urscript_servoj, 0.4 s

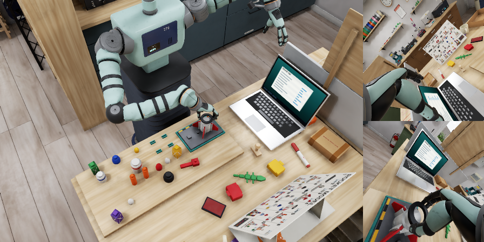R joints 60 37 -62 107 75 -70 40, 432 15 126, 1 2 -100, 52 85 2, 51, tips 12 10 105, 18 73 105, 3 73 105. L joints 83 95 -47 110 123 -101 71, 438 340 440, 0 0 -100, -100 0 0, 81, tips 13 10 103, 18 -89 104, 3 -90 105. Torso joints 351. Base. Camera 1097 -550 1254, -51 32 -80, 56 83 -2
servoj([1.0427, 0.6385, -1.0801, 1.8647, 1.3018, -1.2141, 0.6909]) # right
rq_move(94) # right
set_thumb([0.012, 0.010, 0.105]) # right
set_index([0.018, 0.073, 0.105]) # right
set_middle([0.003, 0.073, 0.105]) # right
servoj([1.4563, 1.6569, -0.8258, 1.9255, 2.1516, -1.7581, 1.2305]) # left
rq_move(0) # left
set_thumb([0.013, 0.010, 0.103]) # left
set_index([0.018, -0.089, 0.104]) # left
set_middle([0.003, -0.090, 0.105]) # left
set_torso([0.351])
set_base([0.000, 0.000, 0.0000])

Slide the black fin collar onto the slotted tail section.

servoj([1.0373, 0.6431, -1.0809, 1.8709, 1.3011, -1.2127, 0.6900]) # right
rq_move(142) # right
set_thumb([0.013, 0.031, 0.101]) # right
set_index([0.017, 0.059, 0.105]) # right
set_middle([0.004, 0.066, 0.104]) # right
servoj([1.4564, 1.6576, -0.8255, 1.9267, 2.1517, -1.7578, 1.2308]) # left
set_base([0.000, 0.000, 0.0002])
